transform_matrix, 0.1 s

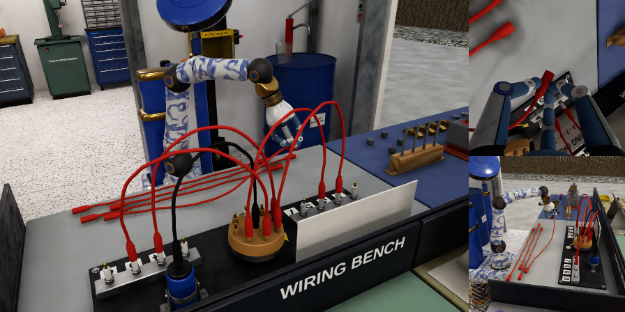R 433 275 127, 24 33 -91, 80 47 38, 8, tips 0 -19 145, 6 7 145, -5 7 142. Base. Camera 1258 -283 592, -82 36 -45, 42 91 -4
matrix: -0.553 0.799 0.237 0.433 0.819 0.469 0.329 0.275 0.152 0.376 -0.914 0.127; gripper: 0.008; thumb: 0.000 -0.019 0.145; index: 0.006 0.007 0.145; middle: -0.005 0.007 0.142
base: 0.000 0.000 0.000

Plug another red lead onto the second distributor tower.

matrix: -0.639 0.704 0.311 0.452 0.769 0.576 0.278 0.244 0.016 0.416 -0.909 0.142; gripper: 0.005; thumb: 0.000 0.002 0.134; index: -0.015 -0.009 0.127; middle: 0.007 -0.009 0.131
